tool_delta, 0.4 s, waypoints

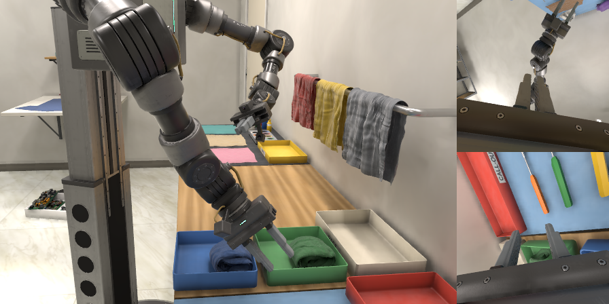R 105 420 686, 65 74 -18, -74 67 7, 42. L 39 230 1028, -33 18 -93, 83 -42 -37, 8. Base. Camera 537, 0 28 96, 100 -1 0

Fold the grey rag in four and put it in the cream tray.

R484456495498491531504 L508517496510514458509 B500500500
